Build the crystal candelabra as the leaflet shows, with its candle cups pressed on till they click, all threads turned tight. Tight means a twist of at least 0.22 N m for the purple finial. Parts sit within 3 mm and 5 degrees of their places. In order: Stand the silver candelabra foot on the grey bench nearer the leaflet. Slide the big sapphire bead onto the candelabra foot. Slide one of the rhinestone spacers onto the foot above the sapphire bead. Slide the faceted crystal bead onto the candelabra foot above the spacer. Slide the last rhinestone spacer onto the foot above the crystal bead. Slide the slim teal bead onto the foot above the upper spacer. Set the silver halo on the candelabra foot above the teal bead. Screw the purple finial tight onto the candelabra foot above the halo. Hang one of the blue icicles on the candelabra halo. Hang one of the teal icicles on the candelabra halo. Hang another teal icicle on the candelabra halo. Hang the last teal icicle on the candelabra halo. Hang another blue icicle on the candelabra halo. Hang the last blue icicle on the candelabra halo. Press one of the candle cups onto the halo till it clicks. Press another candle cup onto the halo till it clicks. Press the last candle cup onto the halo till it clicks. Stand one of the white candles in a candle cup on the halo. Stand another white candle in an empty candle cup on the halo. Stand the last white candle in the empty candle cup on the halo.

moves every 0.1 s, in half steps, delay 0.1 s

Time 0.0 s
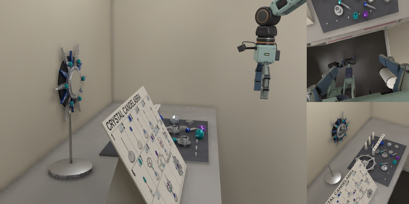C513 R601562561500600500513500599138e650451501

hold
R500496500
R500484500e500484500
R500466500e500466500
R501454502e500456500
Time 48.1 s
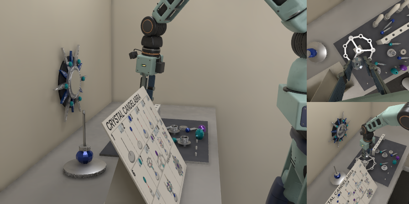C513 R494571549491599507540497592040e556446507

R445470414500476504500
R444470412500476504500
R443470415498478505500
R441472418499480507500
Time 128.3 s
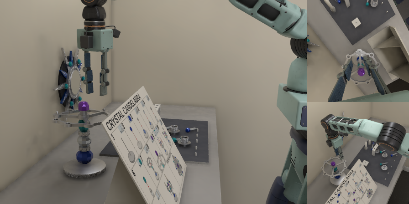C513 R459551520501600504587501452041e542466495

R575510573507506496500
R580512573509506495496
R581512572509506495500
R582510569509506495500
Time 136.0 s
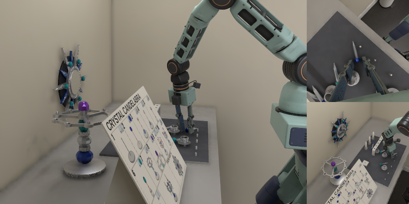C513 R538607597517596520576500435031e556474532

hold
hold
hold
R500498500500500500494
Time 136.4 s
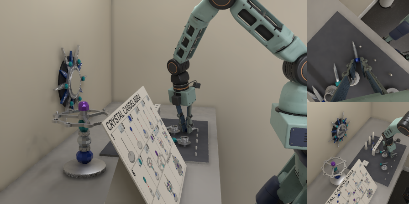C513 R538607597517596520576500435018e556474532

R500490500
R500480500
R500464500
R502454499
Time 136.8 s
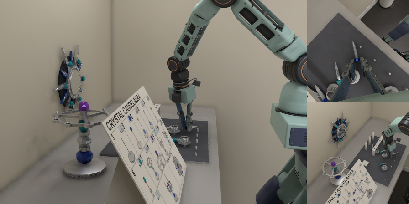C513 R538603597517597520576500435018e557472531

R502460499
R500470500
R499484503
R500496500
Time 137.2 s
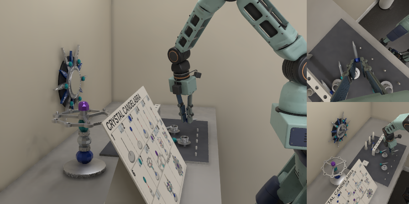C513 R538595597517597520576500435018e562468529

hold
hold
R500486500
R500466500
R500438500
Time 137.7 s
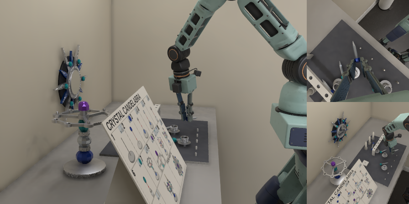C513 R538593597517597520576500435018e563467529

R500416500
R500402500
R500400500498500501500
R496402497496502505500
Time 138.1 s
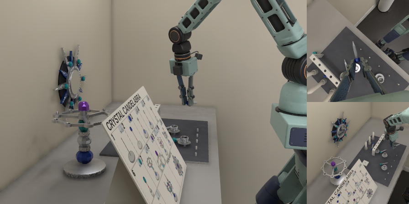C513 R538574596516597520576500435018e572459527

R488408495494502510500
R471428484489498517500
R450454470485494524500
R430480458482490526500
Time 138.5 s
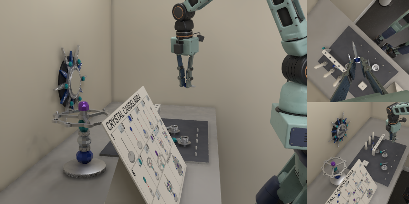C513 R533557594506599513576504436018e585451528

R414494449480488526500
R410500446480488526500
R409500444477488526500
R410500446476490524500
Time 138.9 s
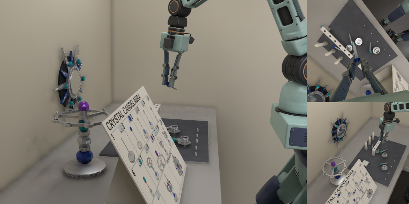C513 R515555583486599498581510442018e586451531

R407500445475490525500
R408502443474490523500
R412500445473492521500
R409500444471494522500
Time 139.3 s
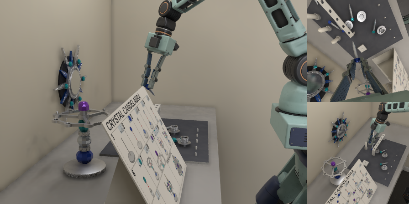C513 R495555570472593479583513446018e580454535

R409500444470494521500
R409500444471494518500
R409500444468494517500
R408500443468494517500
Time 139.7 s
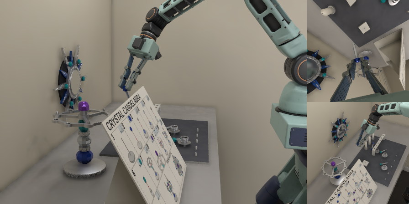C513 R475555558461582458584512447018e570461540

R411500443468494517500
R413498442469494514500
R414494441468496513500
R422488435465494512500e452568521
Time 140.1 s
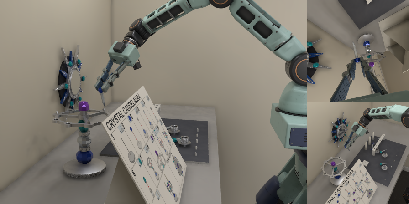C513 R455554546456565438586509449018e558474547

R432480428465494512500
R441474423466492509500
R451472429470492507500
R465478446476496506500
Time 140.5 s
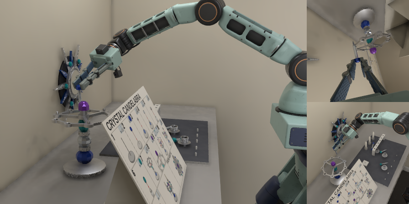C513 R441549530457545422588503453018e549488551

R478486464484498504500
R489492483
hold
hold
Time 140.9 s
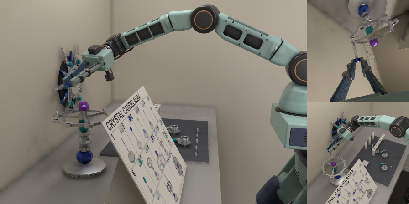C513 R436546523457536417589500454018e545495552

hold
hold
R500504500
R502508499
R502514499
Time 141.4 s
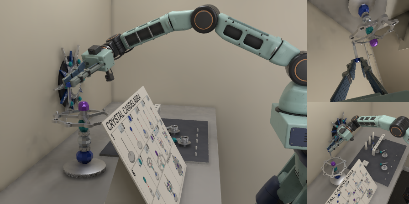C513 R436547523457537417589500454018e545495552

R501518502
R501524502
R500532500
R499544498
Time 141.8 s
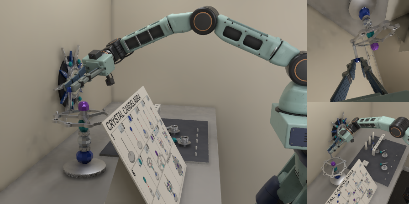C513 R437552523457536417589500454018e545496552

R500556500
R500558500
R500548500
R500530500
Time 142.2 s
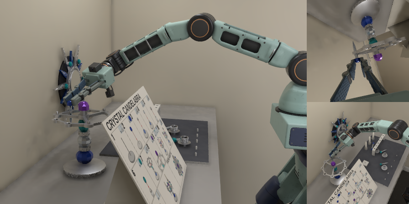C513 R437563523457536417589500454018e543502553

R500516500
hold
hold
R500500500500500500517
hold
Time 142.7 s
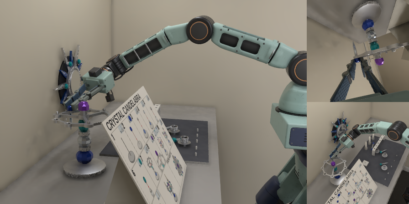C513 R437566523457536417589500454018e542504554

R503494505
R508486514
R517476532503500501500e509478504
R525472550507502501500
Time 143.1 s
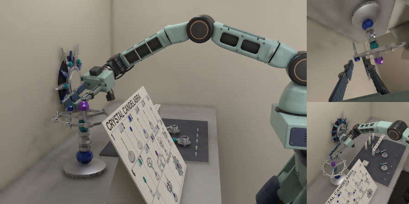C513 R437565524457536417589500454035e543503554

R532478569514504501500
R541492585522506499500
R544506590527508499500
R543510593530508497500
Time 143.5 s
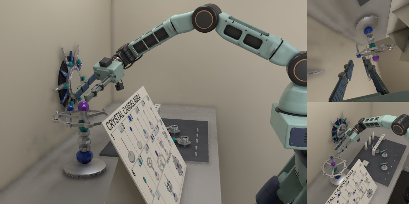C513 R445561539454545423587506451036e548493556

R544512595531508495500
R545514596531508495500e521464493
R546514595531506495500e519470492
R546512595530506493500e518472495
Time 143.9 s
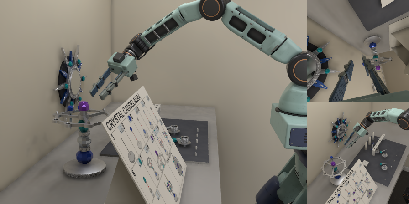C513 R454563560451561438584516448035e554483557

R546512595529508491500
R545512596530508488500
R545512596529506487500
R545512596527506488500
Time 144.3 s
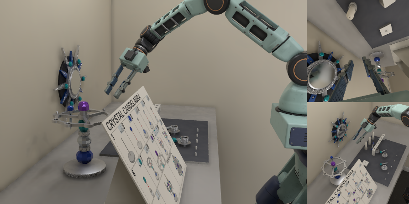C513 R465566581452576457582522448035e557478556

R546514598526506486500
R545512594526506484500
R546514594525506482500
R546514595525504482500e488518504
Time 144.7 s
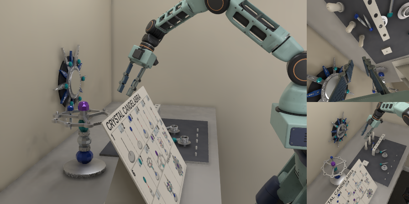C513 R475568603459588475583524449036e558477558

R546512595524504481500
R546510595523504479500
R546512595521504480500
R547514597520504478500
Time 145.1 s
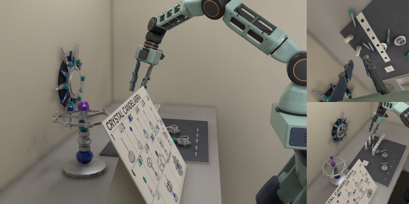C513 R486571623472596492584520450036e556482560

R545512594517504477500
R547512597516504475500
R548514594515504476500
R543520586515502476500
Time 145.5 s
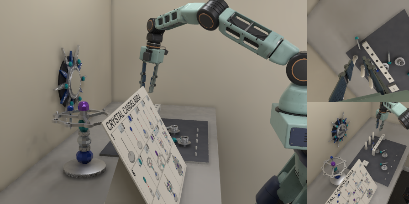C513 R496573645490599506586512450035e553492569

R534538568514500479500
R521558548509498484500
R510576524506498490500
R505586509502498495500
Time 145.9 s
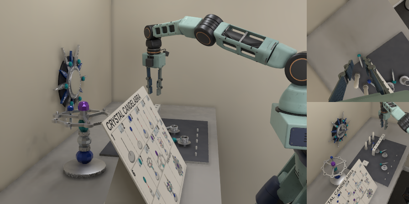C513 R504581660506599514587502451035e553507580

R500570500
R498544501
R499518498
R499506498500500500500
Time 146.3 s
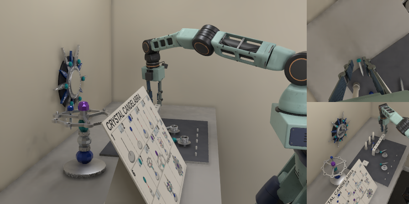C513 R504596661508599515587500451036e552515582

hold
hold
R500514500
R500530500500498500500
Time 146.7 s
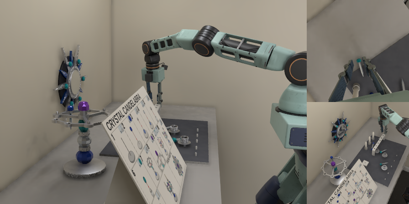C513 R504597661508599515587500451035e552516582

R501544502502496499500
R501546502
R500538500
R500522500
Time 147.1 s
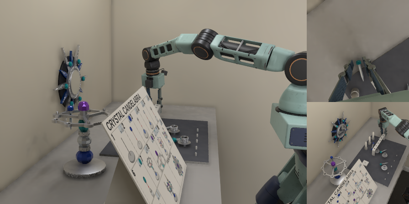C513 R505605661508598516588500453035e551519581

R500510500
hold
hold
R500500500500500500478
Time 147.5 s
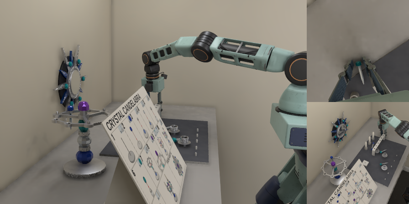C513 R504609661508598516588500453035e551521582

hold
hold
hold
hold
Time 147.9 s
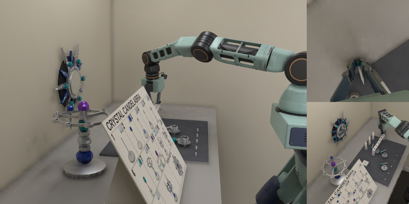C513 R505609661508598516588500453019e551521582

hold
R500498500500500500494
R500490500
R500480500e497494495
R500464500
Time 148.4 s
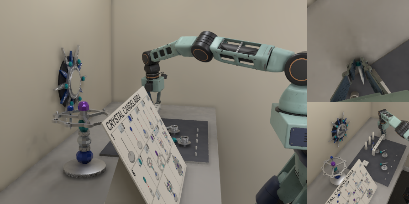C513 R504608661508598516588500453018e551520582

R499456498
R502458499
R502470499
R500486500
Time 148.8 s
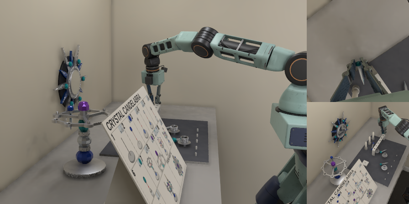C513 R504599661508598516588500453018e551516580

hold
R501500502
hold
R500498500
